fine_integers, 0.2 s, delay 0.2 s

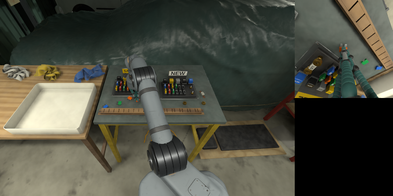R 654 244 20, 0 -1 -100, -100 -1 0, 6. Base. Head 0 49. Camera 17 169 754, 66 0 -75, 0 -100 0
65369,24418,2007,22282,-22117,81,564,0,0,0,14,8508

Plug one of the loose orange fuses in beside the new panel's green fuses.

62886,25827,1717,22240,-22055,33,809,3,-4,2,22,8508
